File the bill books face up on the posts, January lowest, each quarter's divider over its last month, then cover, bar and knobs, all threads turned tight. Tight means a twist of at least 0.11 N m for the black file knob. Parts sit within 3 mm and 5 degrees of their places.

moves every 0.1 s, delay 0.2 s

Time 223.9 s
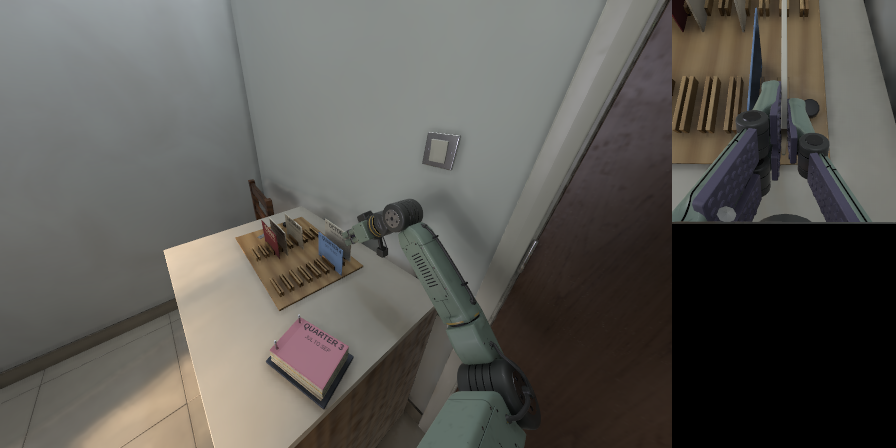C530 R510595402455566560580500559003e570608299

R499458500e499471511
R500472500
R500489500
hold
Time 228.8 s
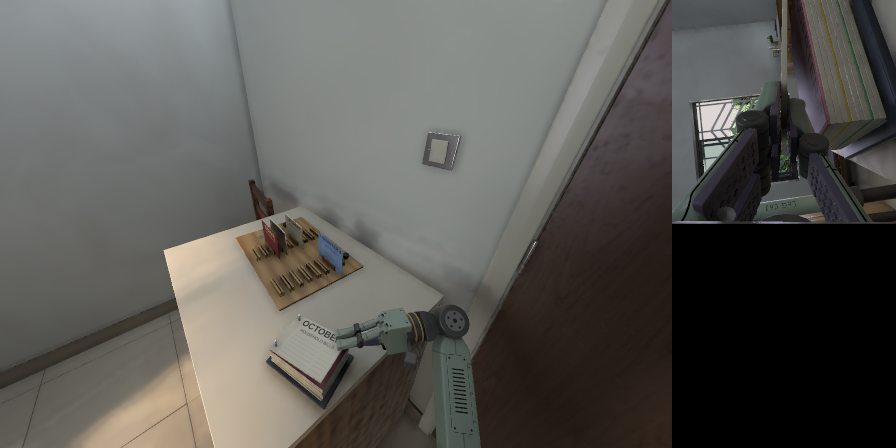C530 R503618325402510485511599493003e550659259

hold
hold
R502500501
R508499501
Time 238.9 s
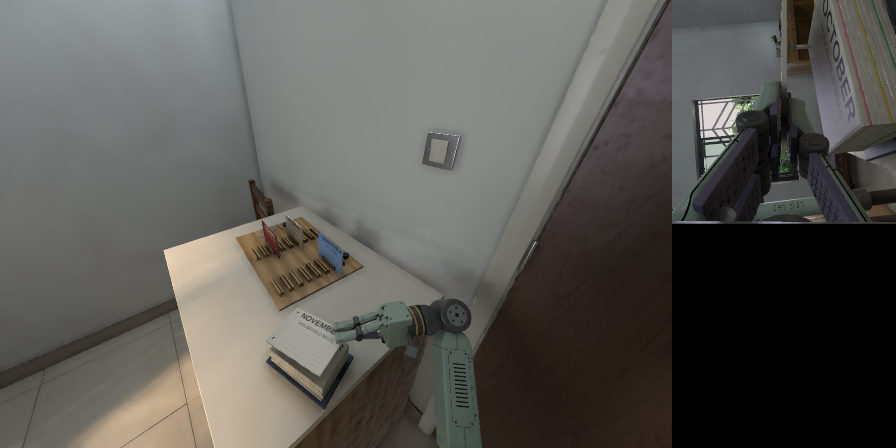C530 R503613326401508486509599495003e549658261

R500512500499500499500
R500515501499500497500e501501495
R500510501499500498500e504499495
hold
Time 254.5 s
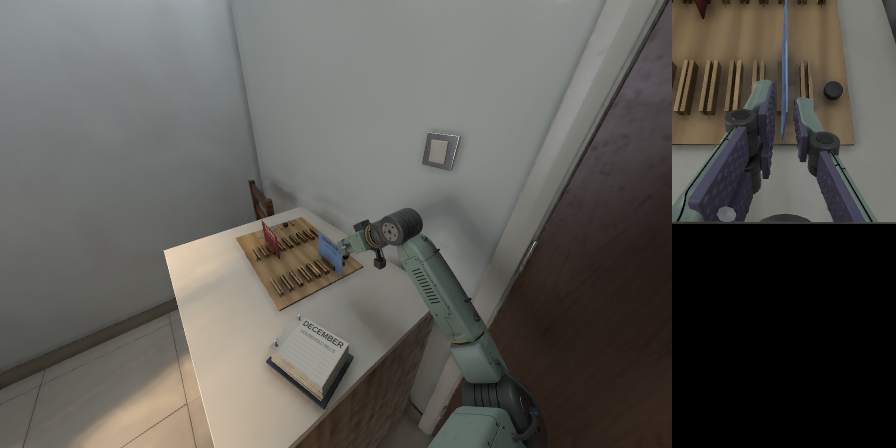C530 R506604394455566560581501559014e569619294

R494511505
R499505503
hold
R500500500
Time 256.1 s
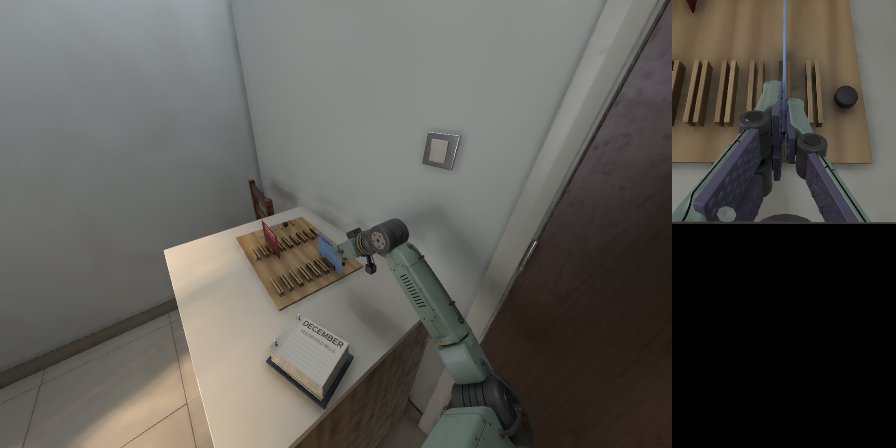C530 R502609397455566561581500559001e568620295

R500462500
R500456500
R500455500e503468512
R500454500e502465512
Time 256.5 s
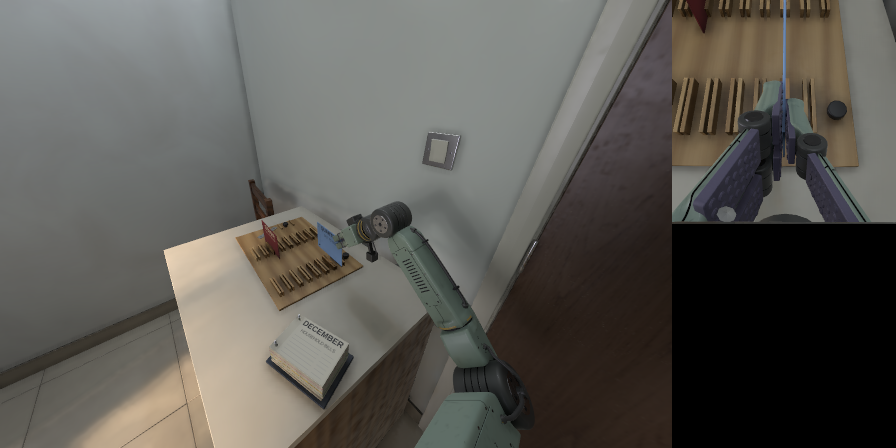C530 R503593397455566561581500559001e568611300

R500457500e500468511
R500472500
R500489501
hold
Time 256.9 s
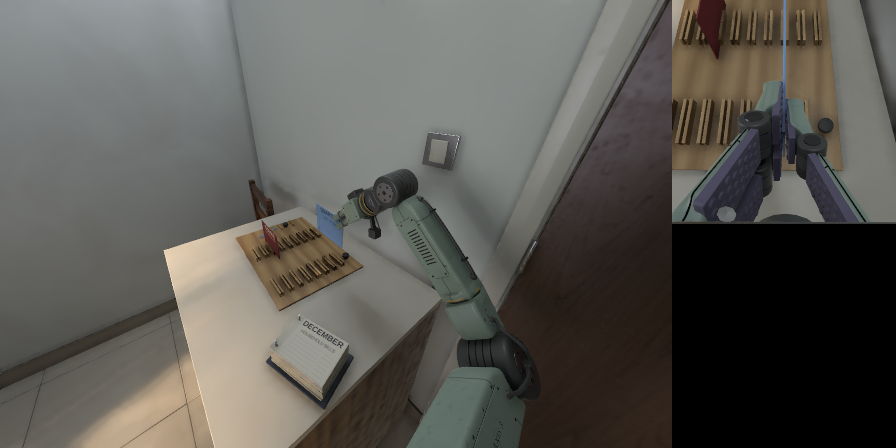C530 R503579397455566561581500559001e569599305

hold
hold
hold
R500505492494499505500
R500510483488498510500
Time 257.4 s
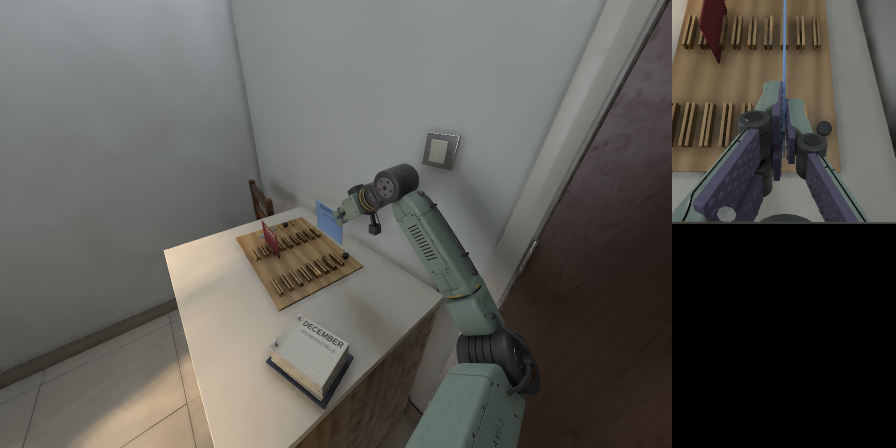C530 R503579397455566561581500559001e569599305

R500511477485497513500
R500510474485497513500
R499509470485497512500
R500508466485497512500e505516488
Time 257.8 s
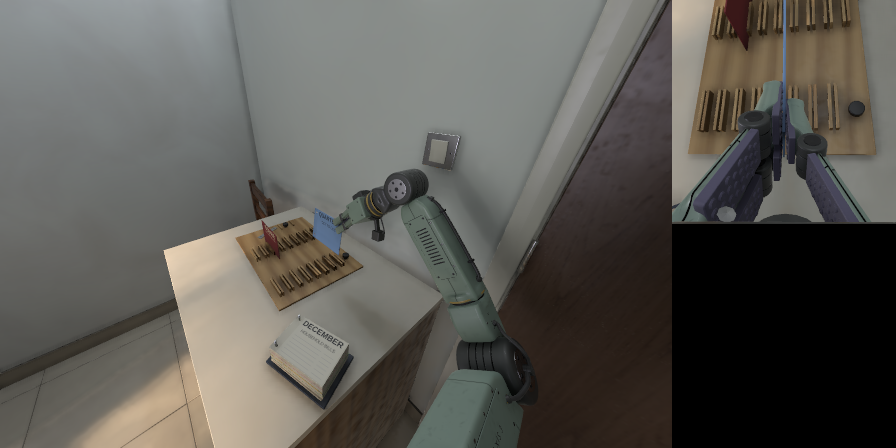C530 R503583389443567547577524559001e569604303

R500507464485497512500e505514488
R500506462485497512500e504518486
R499506461485497512500e503521485
R500507460485497512500e502523483
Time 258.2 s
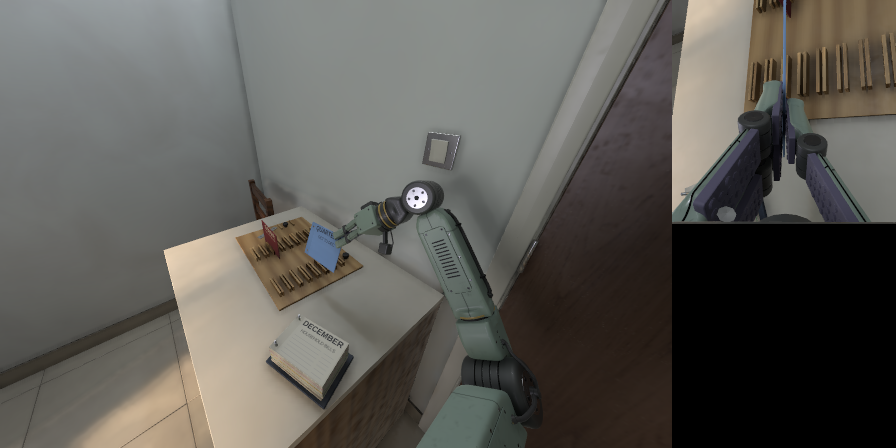C530 R502585374430564531568549554001e571611297

R500507459485497513500e501525482
R500507458485497513500e499526481
R500508458485496513500e498528479
R500509460485496512500
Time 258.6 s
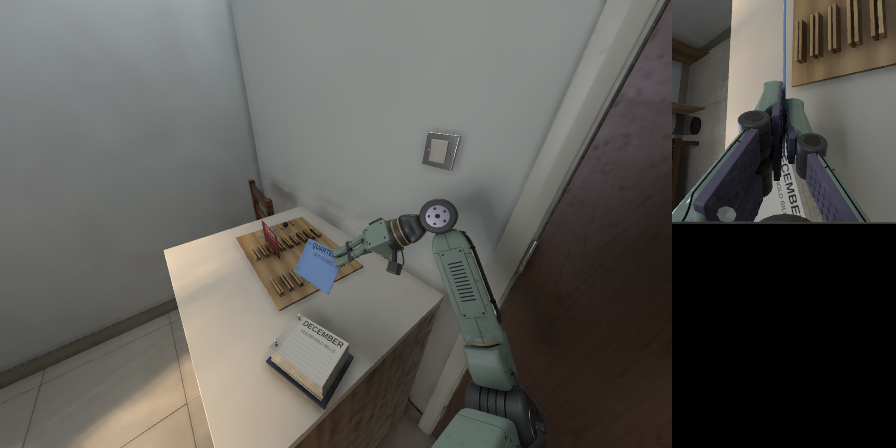C530 R503589355417554514554573542001e571621289

R500511462485497512500
R500512464485497512500
R500514467485496512500
R500516469485496513500
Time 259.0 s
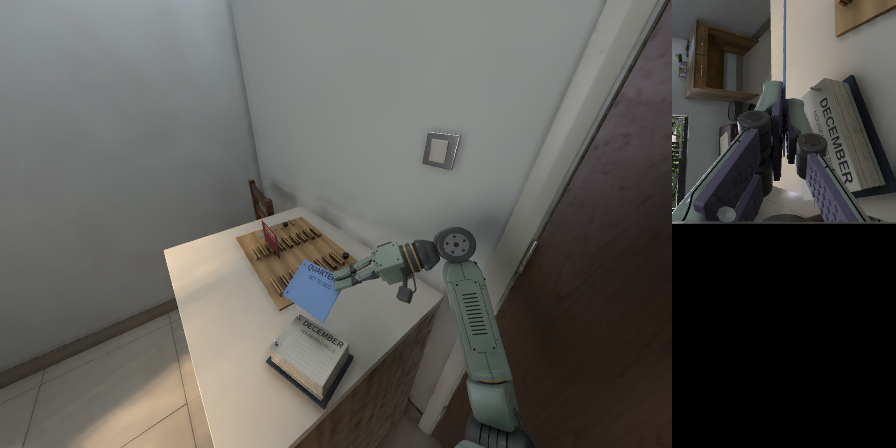C530 R503592341409542502541587529001e568634280

R500518473485497513500
R500520478485497512500
R500523483485497511500
R500525488486497511500e474527479
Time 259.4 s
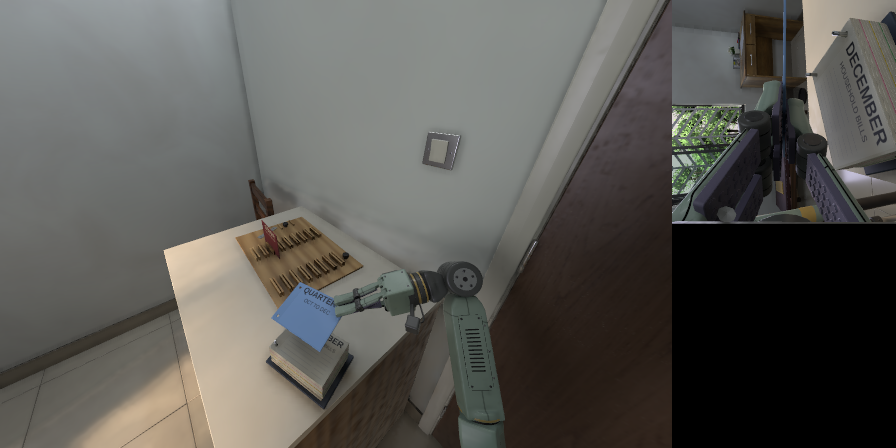C530 R503601328403521490520598508001e560648270

R500525493489497509500e477521483
R499523496493498506500
R499514499497499502500
R500505500
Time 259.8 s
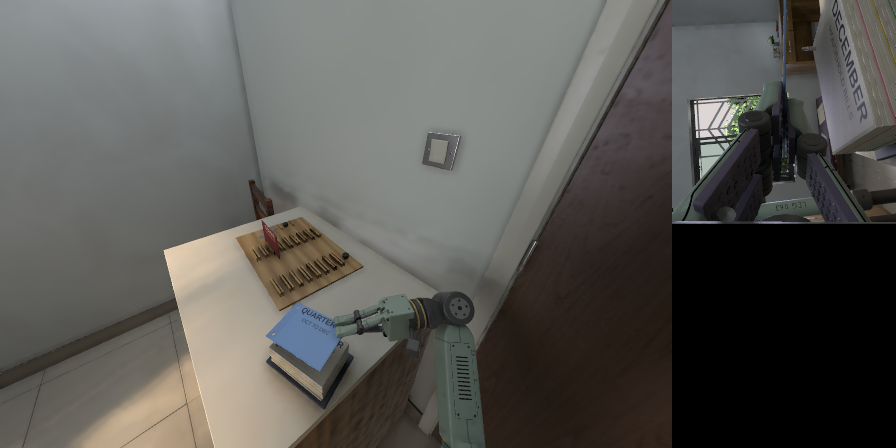C530 R503611326401508485508600495001e549658263

hold
R500500500500500500500
hold
R501502500500501500500
R502505500
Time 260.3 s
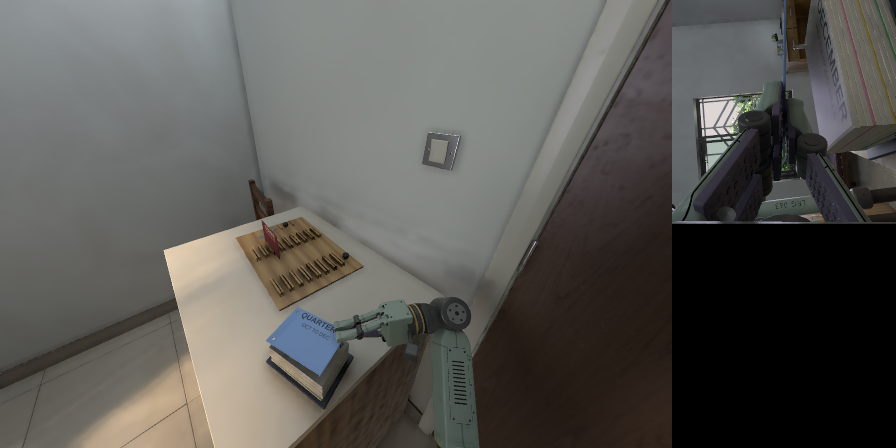C530 R503611326401508485509599494001e549659263

R502508500500501500500
R500508501
R499505501498501497500e505498498
R499502501496500494500e514493499
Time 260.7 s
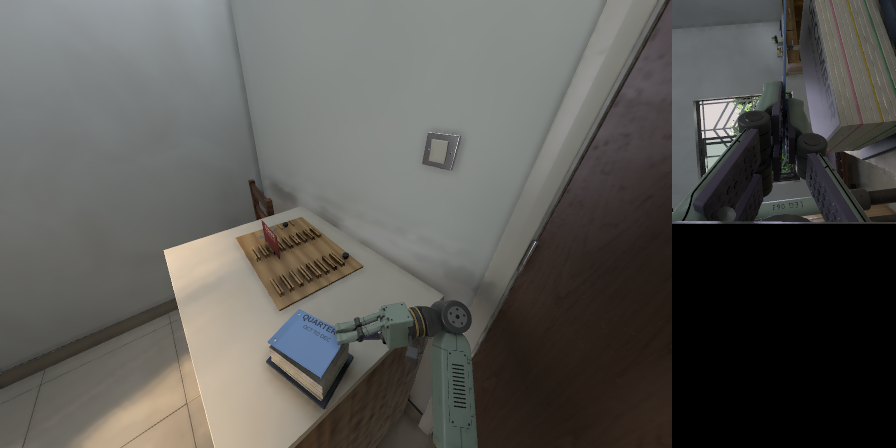C530 R503614326401508486509599494001e547660261

R500501500497501495500
R500501500
hold
hold
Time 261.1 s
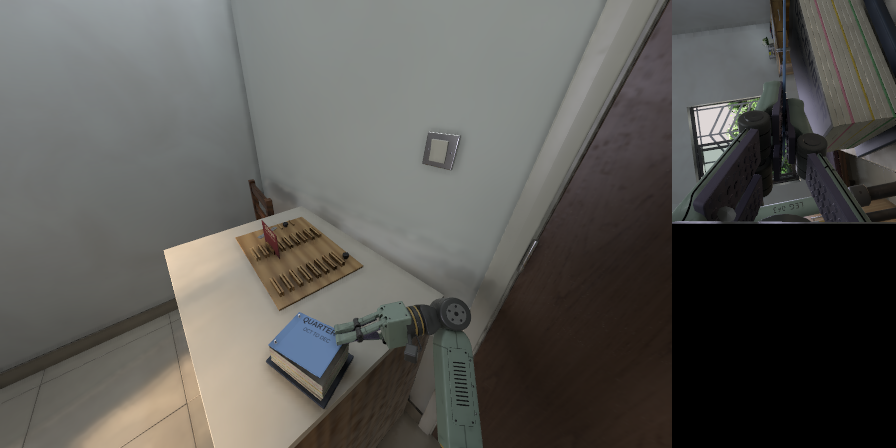C530 R503614326402513486514599490001e550658261

R500500501500500500510
R500500501500500500508
hold
hold
hold
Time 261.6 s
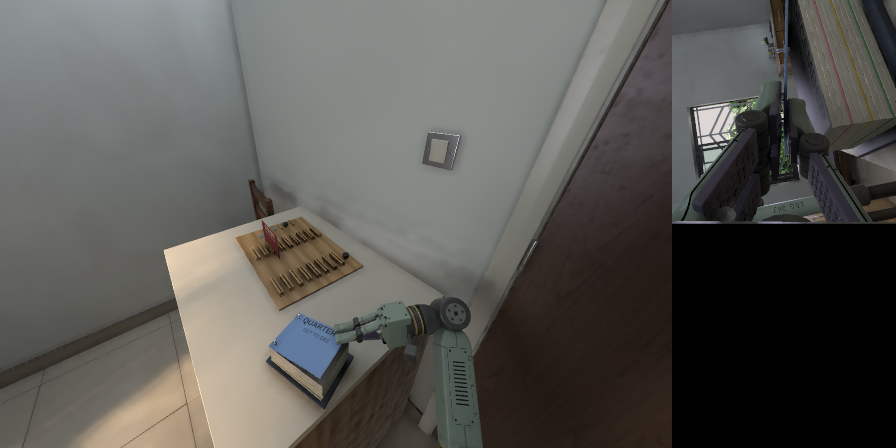C530 R503614326402513486514599490014e550658261

hold
R504499500
R512498501e510493499
R521496503e521485496
R528494504e525482497
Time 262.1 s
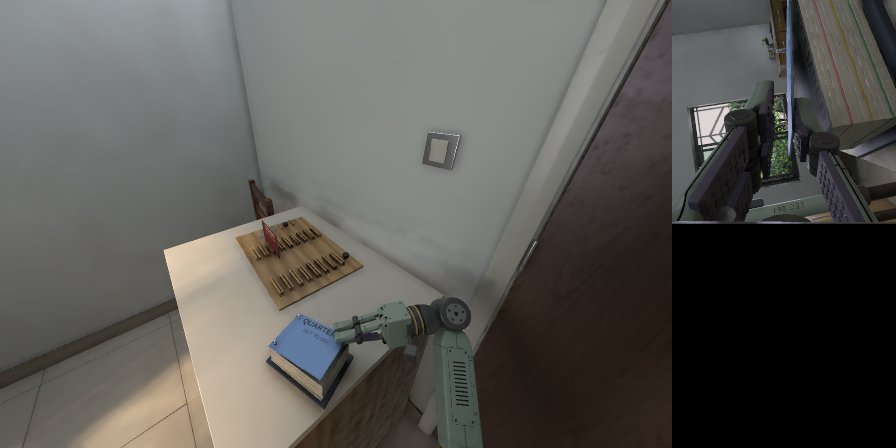C530 R505614326402513486514599491014e552657261

R523491509502500498500e523481505
R508489517506501495500e519481514
R490490526510501492500
R477492533513502490500
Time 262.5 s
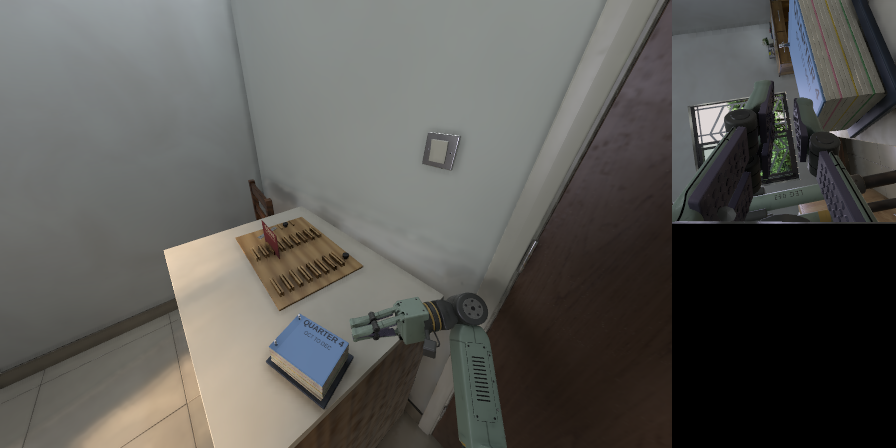C530 R513611329402515486516598492014e561649263

R469493539515502488500
R466492541515502488500
R466490542515502488500
R465489543516503488500e503471537
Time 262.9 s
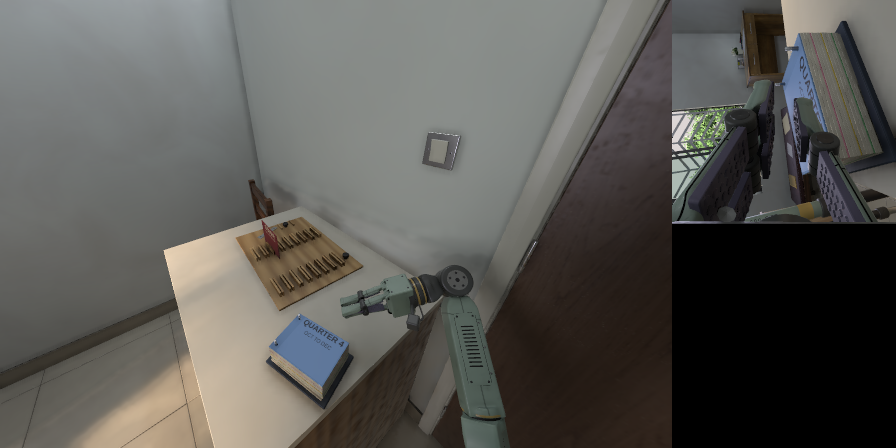C530 R504608343405532492531595510014e565640277

R465488543516503489500e501469536
R465487543515503489500e493473538
R465486544515503488500e488473540
R466486543515503488500e487471537
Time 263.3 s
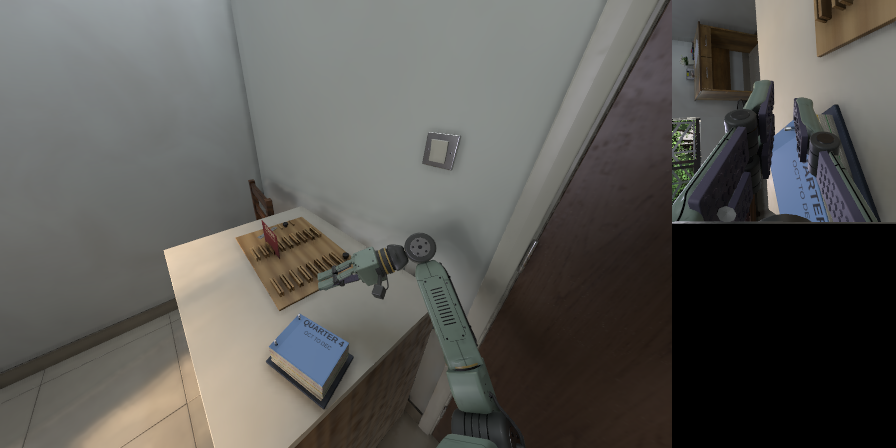C530 R490603361412548503546584529014e565627293

R466486543516503488500e487468534
R466487542516503488500e485468532
R467488541516503488500e484469529
R469489539516503489500e483470526
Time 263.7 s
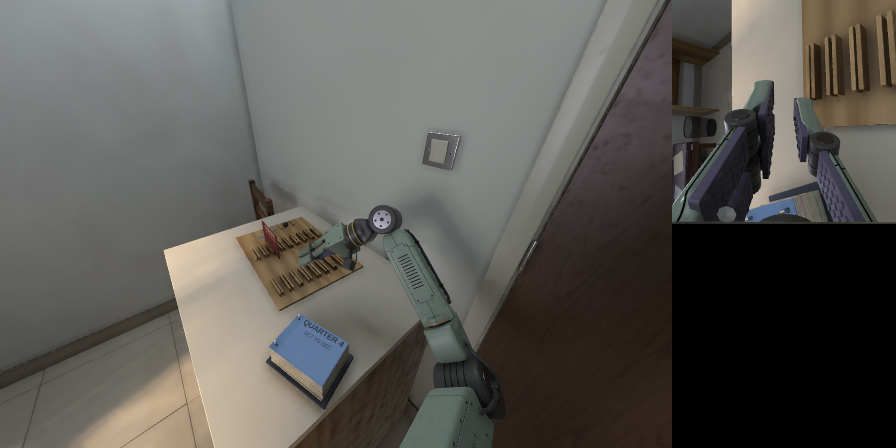C530 R474597381423561519562564545014e559614308

R471491537516503489500
R473494535516503488500
R476497532516502488500
R477499530516502488500
